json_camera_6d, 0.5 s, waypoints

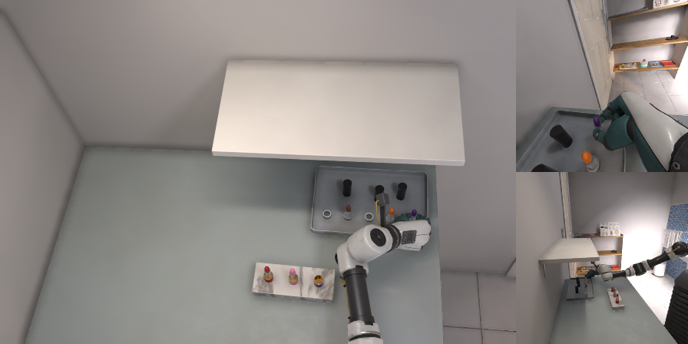R 397 114 1532, 22 -24 95, 97 13 -19, 3, tips 15 34 124, 16 59 125, 7 44 63, -10 41 57, -22 41 52. Base. Camera 1438, -10 -52 -85
{"arm": {"position": [0.397, 0.114, 1.532], "rotation": [0.074, -0.962, -0.264, 0.974, 0.127, -0.189], "gripper": 0.003, "thumb": [0.015, 0.034, 0.124], "index": [0.016, 0.059, 0.125], "middle": [0.007, 0.044, 0.063], "ring": [-0.010, 0.041, 0.057], "little": [-0.022, 0.041, 0.052]}, "base": [0.000, 0.000, 0.000]}

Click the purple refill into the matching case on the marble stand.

{"arm": {"position": [0.362, 0.111, 1.486], "rotation": [0.074, -0.962, -0.264, 0.974, 0.127, -0.189], "gripper": 0.000, "thumb": [0.016, 0.045, 0.121], "index": [0.017, 0.050, 0.122], "middle": [0.007, 0.045, 0.063], "ring": [-0.010, 0.042, 0.057], "little": [-0.021, 0.042, 0.051]}, "base": [0.000, 0.000, 0.000]}
